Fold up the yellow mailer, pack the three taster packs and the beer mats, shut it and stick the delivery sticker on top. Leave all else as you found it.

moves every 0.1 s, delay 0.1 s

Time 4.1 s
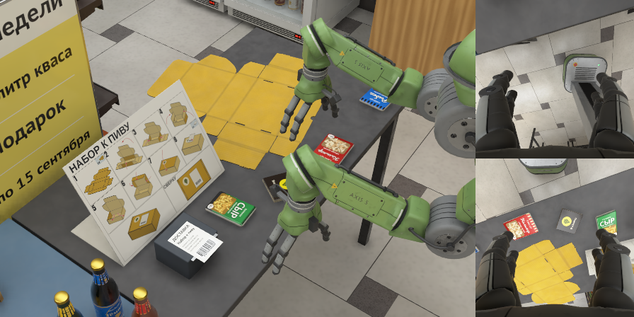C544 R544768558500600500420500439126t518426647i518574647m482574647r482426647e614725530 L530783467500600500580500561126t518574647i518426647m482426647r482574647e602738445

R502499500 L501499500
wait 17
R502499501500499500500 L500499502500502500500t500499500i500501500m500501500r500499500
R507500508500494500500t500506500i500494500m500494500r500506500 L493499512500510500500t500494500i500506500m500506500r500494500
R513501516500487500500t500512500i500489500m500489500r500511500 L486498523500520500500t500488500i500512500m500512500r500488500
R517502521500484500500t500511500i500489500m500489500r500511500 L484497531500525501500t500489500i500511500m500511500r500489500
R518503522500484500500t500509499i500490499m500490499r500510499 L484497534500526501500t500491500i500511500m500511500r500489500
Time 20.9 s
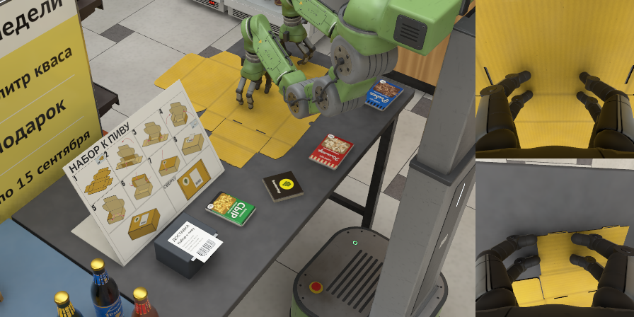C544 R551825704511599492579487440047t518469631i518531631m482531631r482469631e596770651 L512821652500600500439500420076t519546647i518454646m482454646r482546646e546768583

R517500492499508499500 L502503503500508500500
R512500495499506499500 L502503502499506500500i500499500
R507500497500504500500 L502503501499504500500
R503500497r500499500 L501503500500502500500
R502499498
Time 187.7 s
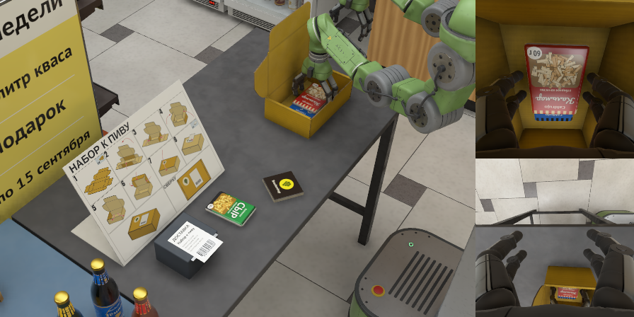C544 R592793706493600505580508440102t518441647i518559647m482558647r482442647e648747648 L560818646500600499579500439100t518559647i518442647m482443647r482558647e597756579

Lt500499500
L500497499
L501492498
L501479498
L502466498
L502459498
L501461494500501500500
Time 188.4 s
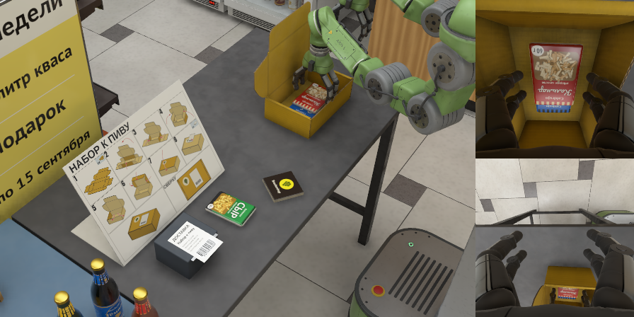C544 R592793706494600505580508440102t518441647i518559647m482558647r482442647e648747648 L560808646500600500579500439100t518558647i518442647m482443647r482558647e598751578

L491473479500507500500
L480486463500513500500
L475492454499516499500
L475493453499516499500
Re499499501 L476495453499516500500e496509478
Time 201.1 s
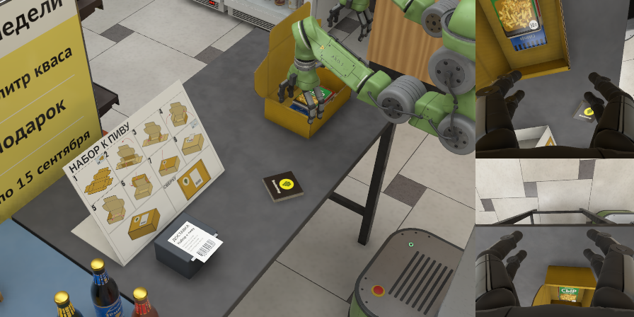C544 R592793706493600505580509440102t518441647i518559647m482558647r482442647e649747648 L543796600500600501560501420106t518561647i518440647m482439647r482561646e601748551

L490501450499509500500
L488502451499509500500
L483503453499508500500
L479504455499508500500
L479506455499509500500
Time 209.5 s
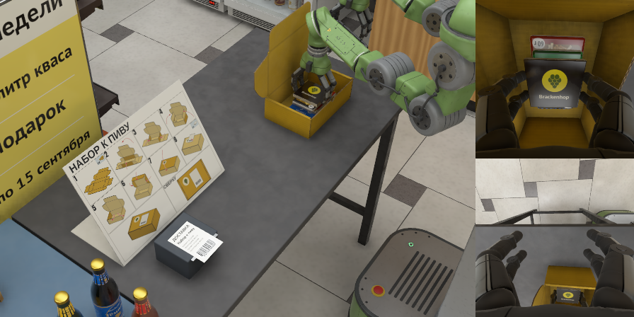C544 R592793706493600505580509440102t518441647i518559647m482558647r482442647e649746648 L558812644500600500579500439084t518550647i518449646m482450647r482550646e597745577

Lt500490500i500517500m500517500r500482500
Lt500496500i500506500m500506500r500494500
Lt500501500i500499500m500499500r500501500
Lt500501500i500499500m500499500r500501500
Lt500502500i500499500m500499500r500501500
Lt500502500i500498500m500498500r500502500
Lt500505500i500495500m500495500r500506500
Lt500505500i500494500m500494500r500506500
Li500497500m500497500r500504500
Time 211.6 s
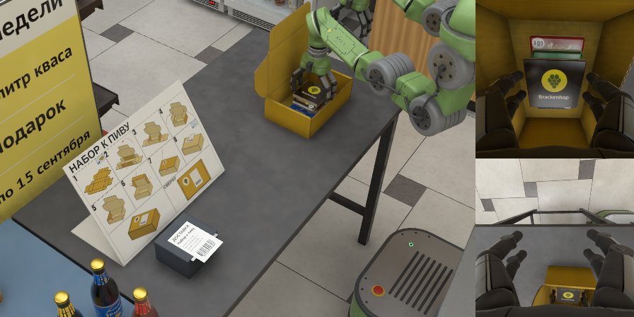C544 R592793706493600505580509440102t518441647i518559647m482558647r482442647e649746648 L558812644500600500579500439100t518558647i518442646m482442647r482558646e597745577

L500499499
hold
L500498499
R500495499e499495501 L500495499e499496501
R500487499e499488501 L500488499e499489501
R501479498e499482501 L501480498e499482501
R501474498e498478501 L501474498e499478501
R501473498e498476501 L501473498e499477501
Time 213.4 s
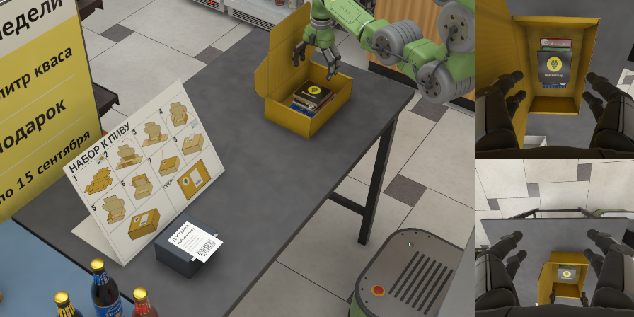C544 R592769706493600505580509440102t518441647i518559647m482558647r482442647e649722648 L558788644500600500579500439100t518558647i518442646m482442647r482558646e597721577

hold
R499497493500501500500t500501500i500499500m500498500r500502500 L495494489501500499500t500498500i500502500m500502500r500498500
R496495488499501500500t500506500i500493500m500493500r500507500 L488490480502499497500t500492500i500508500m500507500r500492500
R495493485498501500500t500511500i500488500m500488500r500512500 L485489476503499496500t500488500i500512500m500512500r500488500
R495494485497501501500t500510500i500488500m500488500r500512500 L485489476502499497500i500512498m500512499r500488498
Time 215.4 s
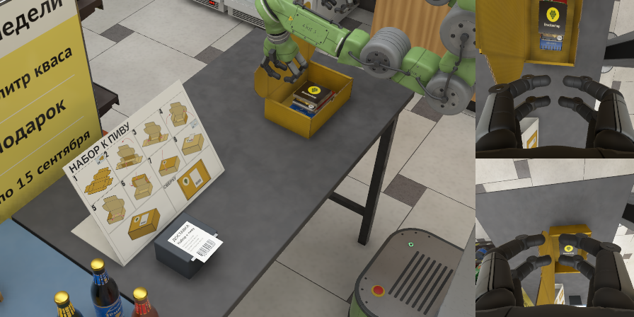C544 R575765688490599491575502434012t518481629i518510628m482509628r482491628e640719646 L530768607521597515582491444014t518517631i518487631m482486631r482513631e582713557

R487502496498501501500t500502500i500501501m500501501r500499501 L477489503502499497500t500498498i500506497m500506497r500494497
R487502496498501501500t500502500i500502501m500502501r500498501 L480493511503499497500t500499500i500499500m500499500r500501500
R487502497498501501500m500502501 L483497516503499497500t500498501i500498501m500498501r500502501
R488501497498501501500 L488501521503499497500
R488501496498501501500 L491504523503498497500
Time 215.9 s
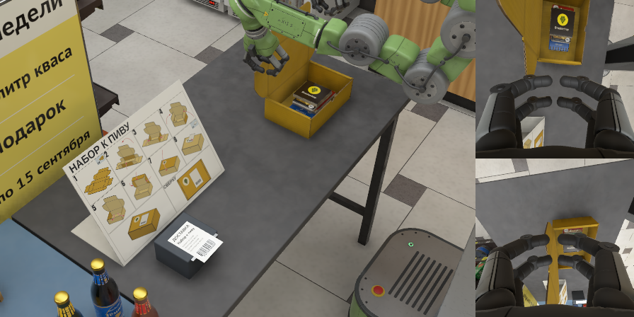C544 R567767686489599487574499433011t518486630i518513631m482513630r482487630e635717648 L519765612528594520582487445010t518514631i518487630m482487630r482513630e569706563

R489502496498501501500 L493506523502498498500m500499500
R490501497498501501500 L493505521502499499500
R494500497 L496503514
R498500498 L499501506501500500500
L502500502
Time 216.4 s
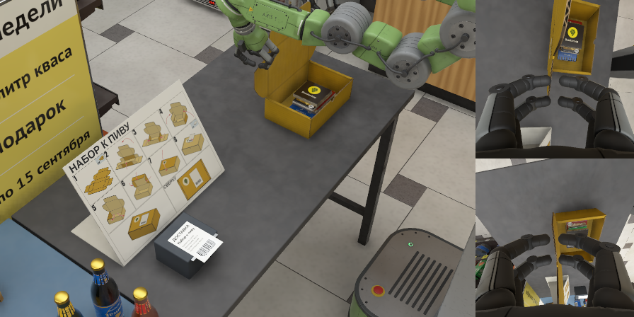C544 R561768685488598484573498432011t518486630i518513631m482513631r482487631e632717649 L515767622531592523583485446010t518513631i518487630m482486631r482513630e562704569

hold
hold
hold
hold
hold
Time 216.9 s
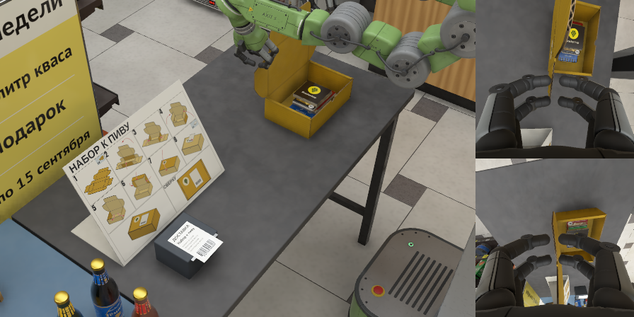C544 R561768685488598484573498432011t518486630i518513631m482513631r482487631e632717649 L515767622531592523583486446010t518513631i518487630m482486631r482513630e562705569

hold
L502499500
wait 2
L502499499
hold
R501504500 L501503499
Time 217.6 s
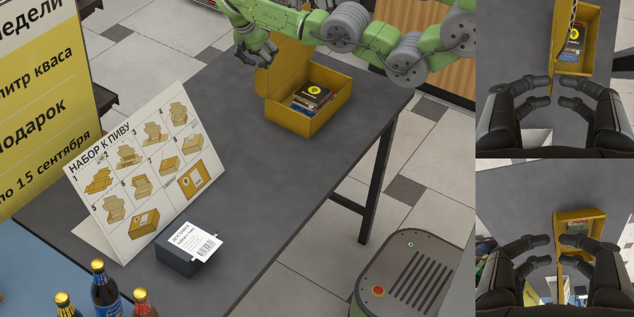C544 R561768685488598484573498432011t518486630i518513631m482513631r482487631e632717649 L515768623531592523583486446010t518513631i518487630m482486631r482513630e562705569

R501512499499501500500e498500502 L499511500e496512502
R502520499 L499520501
R502525499 L501526500
R501525500500503500500 L502525499500497501500
R502522499500507499500 L502522499498493501500
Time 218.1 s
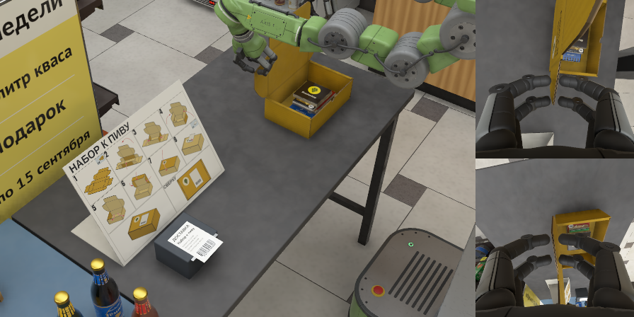C544 R561777685488598483572497431011t518486630i518513631m482513631r482487631e632720649 L514777623531592523583485446010t518513631i518487630m482486631r482513630e562712569

R503515498499513499500 L503515498496487501500
R503508498499520498500 L503507498494480502500
R505503497498525497500 L505503497493476502500
R507501494498527497500e501503499 L508500496493474502500e519521494
R508500492498528497500 L511500495493472502500m500501500e521523493
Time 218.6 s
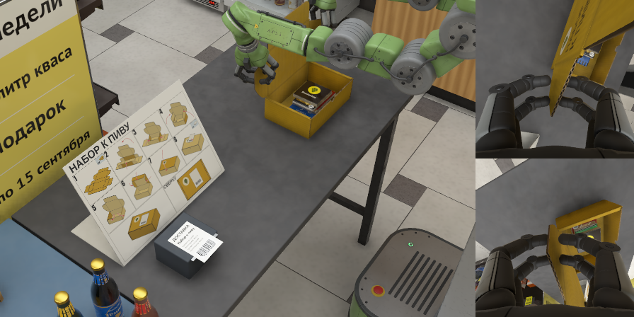C544 R562783684486598485545493411011t518486631i518513631m482514631r482487631e634725647 L515783622521595523596484477011t518514631i518487630m482485631r482513630e569719567

R508500490498528497500t500501500 L512501495494471502500t500499499
R507500489498528498500t500502500m500498499 L512500497495471502500m500503499
R506501489498529500500 L513501498496471501500m500504498
R504500489499529501500 L513501499498471501500t500497499m500505498
R503500488500529501500t500503499m500497499 L512500500499471501500
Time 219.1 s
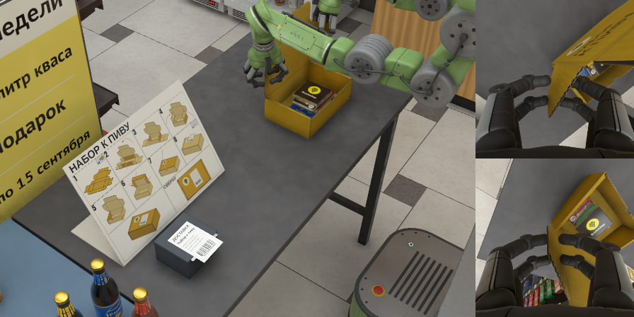C544 R565783679482598490493489401012t518485631i518513631m482515631r482487631e641732641 L520783620506597522594488531012t518515631i518487630m482484632r482513630e582725562

R502500488500529502500 L512500502500470501500m500506498
R501500488500530502500 L511500503501470501500t500497499
R499500489500529504500 L511500504503471501500t500496499m500506497
R498500489501529506500m500496498 L510501505506472502500m500506497
R497500489501528508500e507508491 L509500505507472503500t500496498e520513491
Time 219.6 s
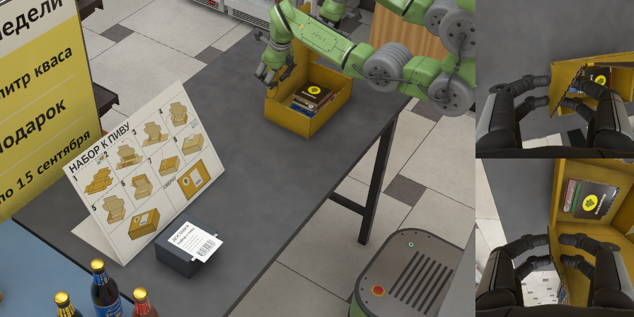C544 R565783673475597502444487418011t518486631i518513631m482515631r482487631e647740633 L526783622491597524565488575012t518515631i518487630m482485631r482513630e593728558

R496500490501528509500 L509500506508472503500
R498499493501518507500m500495498 L506500504506482502500t500495497m500505498
R501499499500499501500 L501499500500501500500m500505498
R503499504499484495500m500494497 L496499496495516498500
R504500508498476492500t500502499 L492500494493524497500t500495497
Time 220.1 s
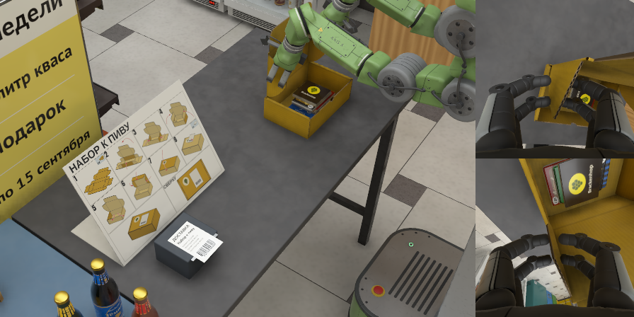C544 R564783671469595510427484433011t518486631i518513631m482515632r482487631e649741630 L528783624482595527546484587011t518514631i518487630m482487630r482513630e596730557

R504500510498472492500 L491500494493528497500
R504499510499471494500 L492499494495529497500m500504499
R504499510500471496500m500495498 L493499494497529498500m500503499
R503499508500472498500 L493499495498529499500
R502496506499473499500m500495498 L495496496499528499500
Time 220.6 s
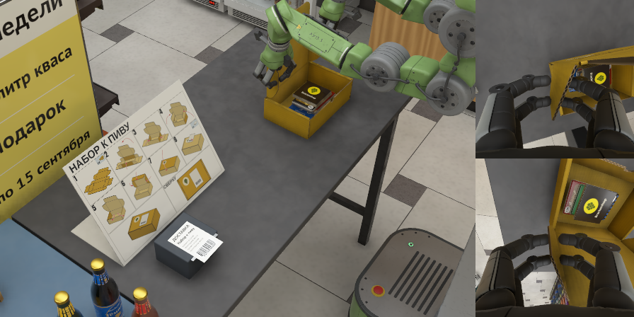C544 R566783675479598495469489406010t518487631i518513631m482514630r482487631e643734638 L524783621499597522584489554009t518512630i518487630m482488630r482513630e585726561

R501493504500474499500 L496492497500526498500t500498499m500502499
R500485504501478499500t500501499 L497485499501522498500t500499500
R500476502500484499500 L499477500502516499500
R501470500500488500500m500499499 L500472499502512499500t500502501m500499500
R501470500501489500500t500499500 L501470499501511499500t500503501m500498501
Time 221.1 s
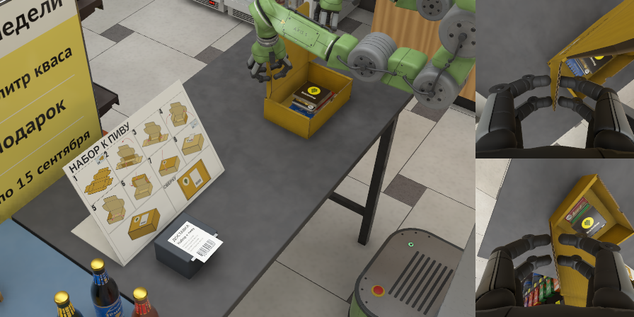C544 R565776677485598487508488401009t518488630i518513631m482510629r482487631e639725642 L522776621510597522598486516008t518510629i518487630m482489630r482513630e579720563

R501476500501492500500m500502501 L501475499501508499500m500497501
R501487500500496500500t500499501m500504502 L501487499501504499500
R501495500 L500496500
hold
L501499500
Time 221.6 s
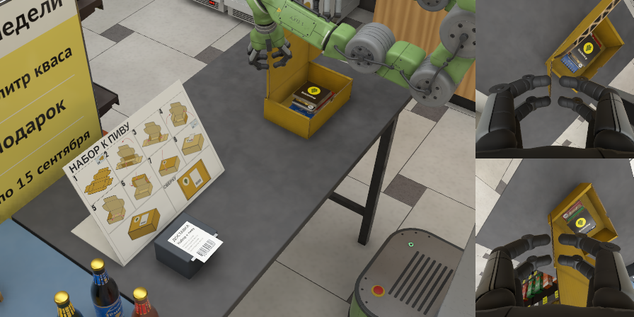C544 R566767678485598487518489402010t518487631i518513631m482513630r482487631e637721643 L522768621514597522599485506010t518513630i518487630m482487631r482513630e577716564

R501500499500499500500
L502499499
R501499499500500500500
R502487497502495500500t500505500i500495500m500495500r500505500 L498499499500506504500t500506500i500494500m500495500r500506500
R504467493507486501500e498494495 L491498498502517510500t500512502i500489500m500489500r500511500e499501502
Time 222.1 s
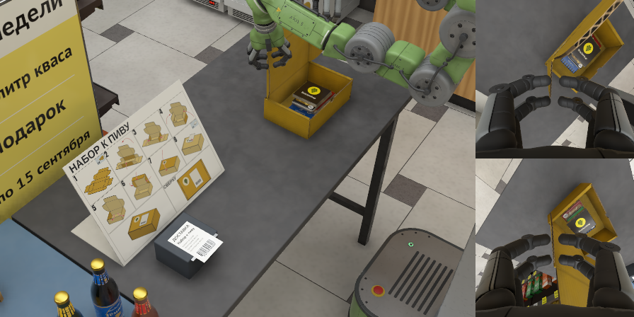C544 R566767678486598487519489402010t518487631i518513631m482513630r482487631e637720643 L521768621513597522599485505011t518514630i518487630m482486631r482513630e577716564

R501454487511480501500t500505500i500495500m500495500r500505500 L486497497503524515500t500515501i500484500m500485500r500516500
R491452481513476500500t500504500i500495500m500495500r500505500 L484497496503526517500t500512501i500487500m500487500r500513500
R479460477513475500500t500504500i500495500m500495500r500504500 L484497496503526517500
R466472475512476500500t500501499i500496498m500497498r500503498 L484497497503526516500
R458487475512477500500t500502498i500495497m500495497r500505497 L484498498502526517500
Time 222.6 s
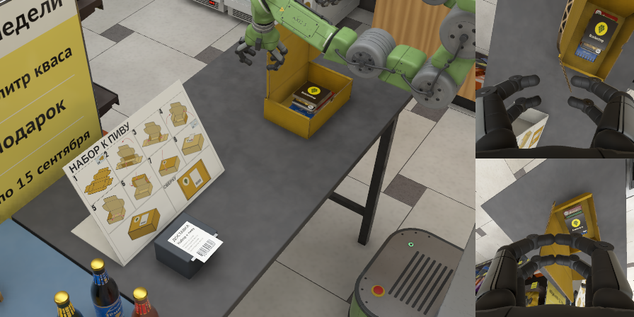C544 R560746670487599502556509418000t518494631i518507632m482507631r482493631e631710636 L513766620497597525591513461045t518531632i518470631m482470631r482530631e578721562

R455503477512477501500m500496498 L483499498503526517500t500500499
R465509484509482502500 L486501497503526517500
R484505492505491502500r500504498 L489502497503526517500
L493512500502520513500
R503499500m500497498 L497530502501510506500
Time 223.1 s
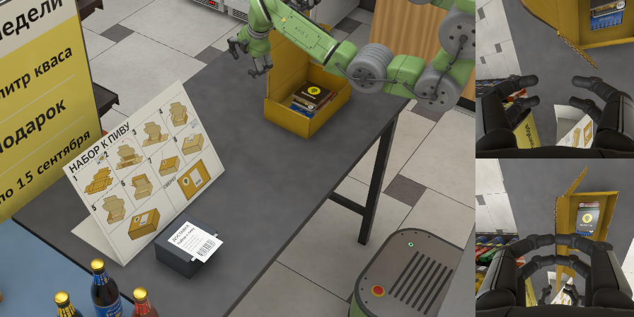C544 R542747661484598513577520440000t518494630i518506631m482506631r482494630e623709631 L504767619482592535555539426046t518531631i518469631m482469631r482531631e580730559

Ri500497498r500503498 L500533503
L500520502500500501500
L500507501
Rt500501499
hold
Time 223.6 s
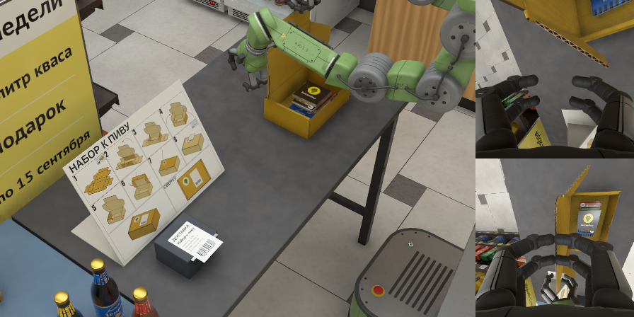C544 R542747662484598513577521440000t518494630i518506631m482506630r482494630e623709631 L503779620481591536550541424046t518531631i518469631m482469631r482531631e581734558

hold
Rm500498498
hold
R503499501r500502498
hold
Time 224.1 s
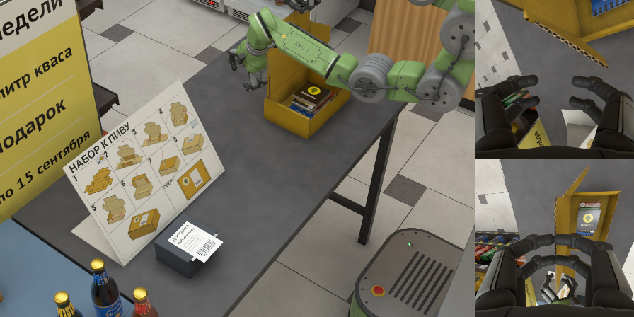C544 R543746662484598513577521440000t518493630i518506631m482507630r482494630e623710631 L503778620481591536550541424046t518531631i518469631m482469631r482531631e581734558

Rr500502499
R502499500
Rm500498499
hold
R501501500i500498498
R501503500
R501506500t500501499
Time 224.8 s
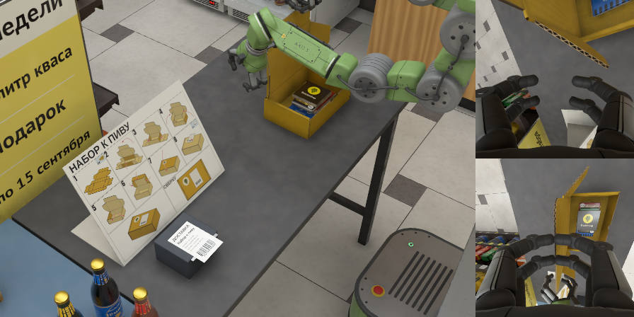C544 R543747662484598513577521440000t518493630i518506630m482507630r482494630e623710631 L503778620481591536550541424046t518531631i518469631m482469631r482531631e581734558

R502509500
R505506498
R509503495t500504498i500494497m500494497r500506497
R513504492t500509495i500487492m500487492r500514492
R515505490t500513491i500480486m500480486r500520486
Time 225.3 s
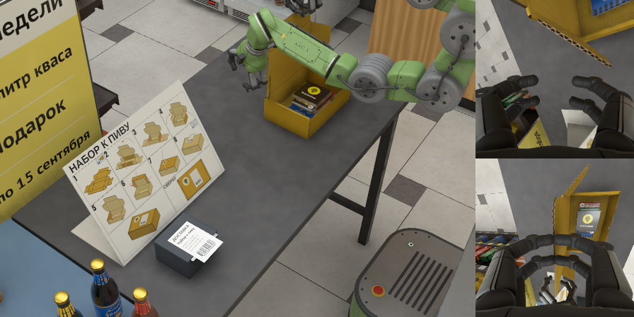C544 R545749660483598513577522440000t518494629i518505629m482506629r482494630e626713630 L503778620481591536550541424046t518531631i518469631m482469631r482531631e581734558

R517507489
R517508488i500481487m500481487 L501499501
R517511489t500513492r500520487
R516514489
R515519490
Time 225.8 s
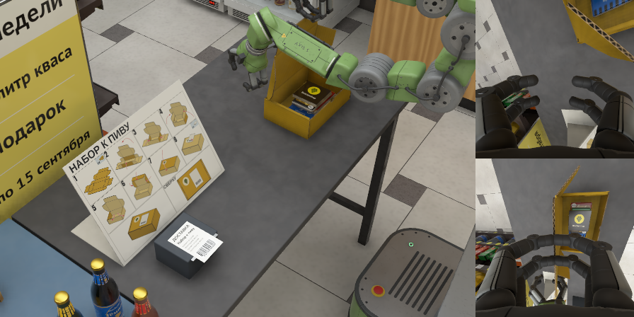C544 R552750654482597514577523440000t518495629i518505629m482505629r482495629e633718626 L503778620481591536550541424046t518531631i518469631m482469631r482531631e581734558

R513523491
R510529494
R506531497
R505527498
R506524497
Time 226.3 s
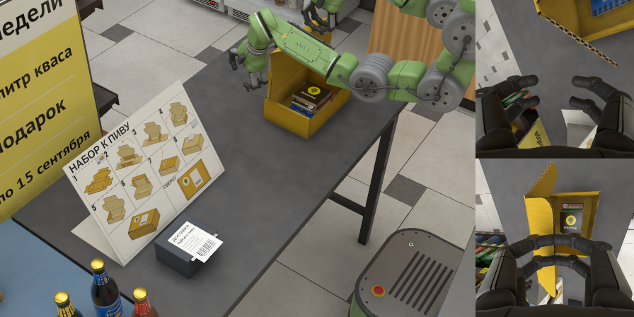C544 R557760650483598513577521440000t518495629i518505629m482505629r482495629e639725624 L503778620481591536550541424046t518531631i518469631m482469631r482531631e580734559

R506522497m500480487
R504521498 Le499510500
R501519500
R499518502
R497516504
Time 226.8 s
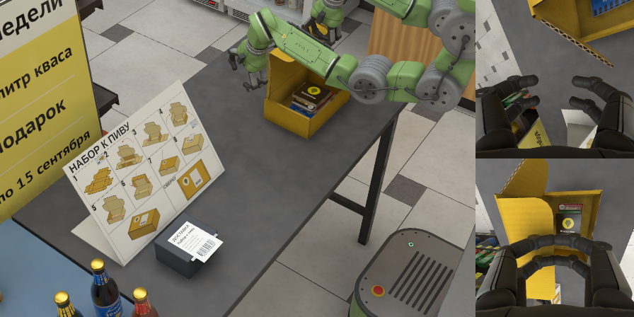C544 R558771650483598513577521440000t518495629i518505629m482505629r482495630e641731623 L503778620481591536550541424046t518531631i518469631m482469631r482531631e581735559

R497513504
R497512504
R498509503
R503498499
R508486495
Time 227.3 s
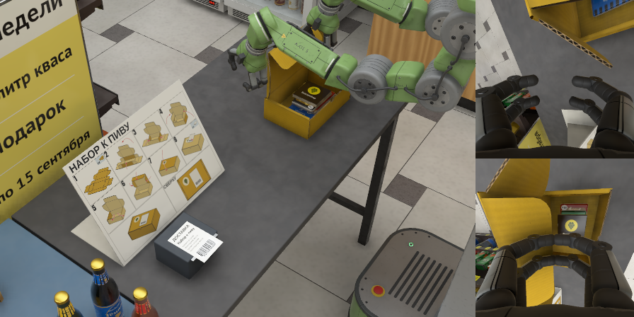C544 R556776651483598513577521440000t518495629i518505629m482505630r482495630e640732623 L503778620481591536550541424046t518531631i518469631m482469631r482531631e581735559

R508474495
R505466498
R499464502t500508494i500485491m500486490r500515490
R495468504t500504497i500492495m500492495r500508494
R496478504t500499500i500498499m500499499r500502499
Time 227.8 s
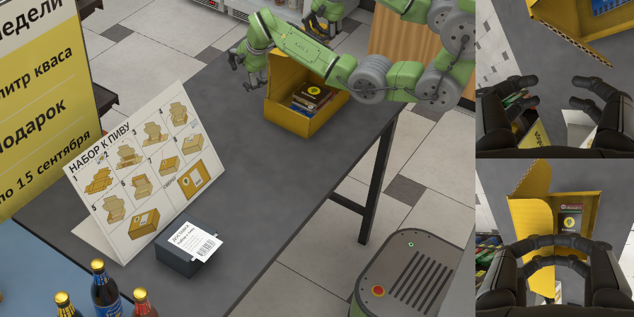C544 R558761650483598513577521440000t518495629i518505629m482505630r482495630e638724624 L503778620481591536550541424046t518531631i518469631m482469631r482531631e581735559

R499489502t500499500i500500499m500500499r500501499
hold
Ri500499499r500501498
hold
hold
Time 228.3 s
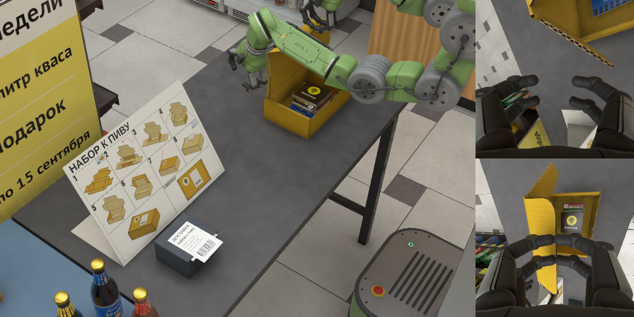C544 R557757651484598513577521440000t518493630i518506630m482507630r482494630e637722624 L503778620481591536550541424046t518531631i518469631m482469631r482531631e581735558

R509494517499496503500r500501499 L502499500e501495500
R517489535499492506500t500494501i500505501m500505501r500495501 L502500501e501495501
R519492544500490508500t500484503i500518502m500517502r500482502 L503499502e501497501
R517500546501490508500t500478501i500525501m500524501r500476501e509505510 L504499502e499501501
R514504547501490508500t500482500m500520500r500480500e513508518 L503498502e499500501
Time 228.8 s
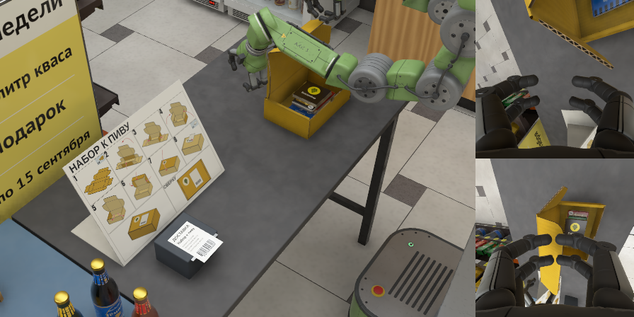C544 R562754665474596510581528449019t518482632i518517631m482517631r482483631e644724631 L503778620481591536550541424046t518531631i518469631m482469631r482531631e581734558

R511507545501490508500e506505511 L502499501e499500501
R506513542503491506500m500504500r500496500 L502500500
R500521539504492505500m500501500r500499500 L502499501
R494528534504494503500t500501500
R491533528504495502500t500501499 L502499501
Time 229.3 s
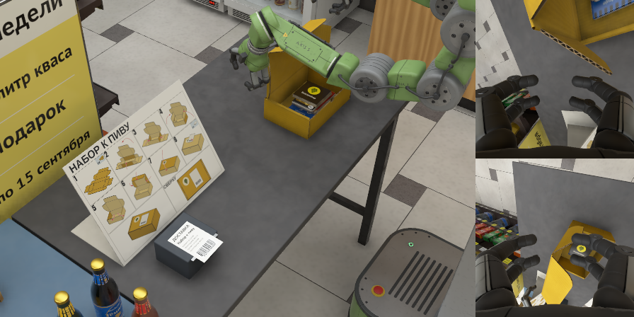C544 R565762689462592508585538465048t518468631i518532631m482532631r482468631e647727640 L504778621481591536550541424046t518531631i518469631m482469631r482531631e581734559

R491537514503497502500t500501499i500499500m500499500r500501500 L502499501
R493537501 L503499501
R496525495
R499511496
hold
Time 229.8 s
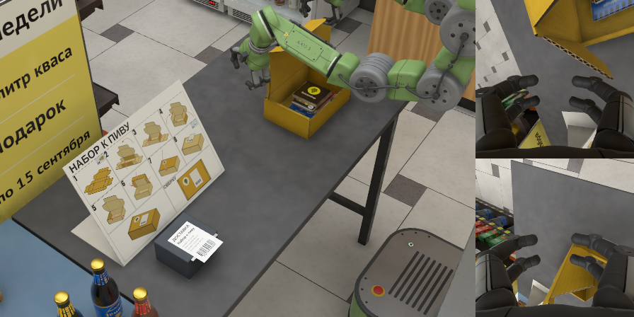C544 R560778694460591509586540469047t518469630i518531631m482531631r482469631e646732641 L505778622481591536550541424046t518531631i518469631m482469631r482531631e582734559

hold
R500500499
hold
hold
hold
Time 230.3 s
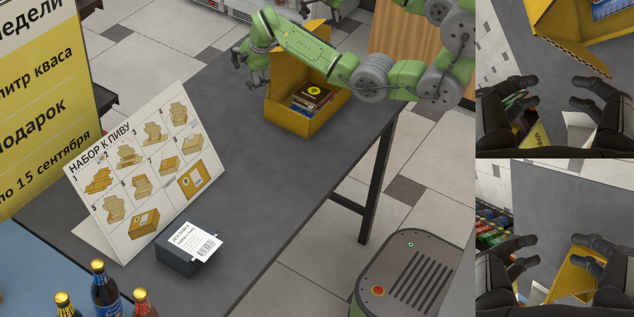C544 R560779693460591509586541469046t518469630i518531631m482531631r482469631e646733640 L505778622481591536550541424046t518531631i518469631m482469631r482531631e582734559

hold
R501499498 L501499498
hold
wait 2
R502499494 L507499500
R504499487 L514499501500501500500
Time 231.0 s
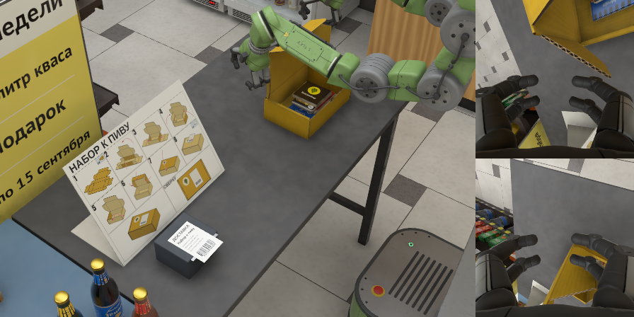C544 R560778693460591509586541469046t518469630i518531631m482531631r482469631e646733640 L505778622481591536550541424046t518531631i518469631m482469631r482531631e583734559

R504499482 L517500501
R503498481501500500500 L517499502
R501499481 L517499504
R499499481 L516499505
R498500483 L514500506
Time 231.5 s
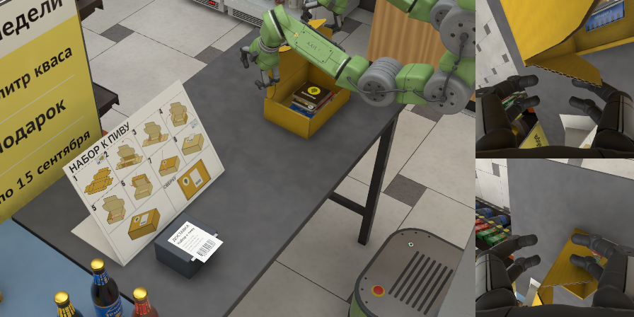C544 R561778684460591510586541469046t518469630i518531631m482531631r482469631e649735634 L514778623481591537550541423046t518531631i518469631m482469631r482531631e588737557

R498500486 L512500506t500499500
R498500488 L511499505
R498499489 L510499505
R497499491 L509499505
R498500491 L508500505
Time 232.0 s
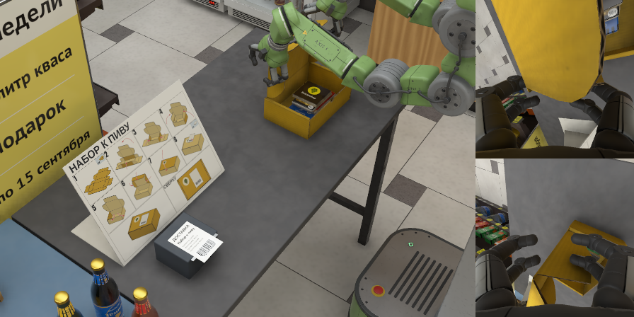C544 R559778677461591510586541469046t518469630i518531631m482531631r482469631e649736632 L519778626481591536550541423046t518531631i518469631m482469631r482531631e591737557

R503503491 L509503500
R509508490 L512508494t501499499
R514512489 L514512490501500501500
R515514488500500501500 L515514489
R515516488 L515516488
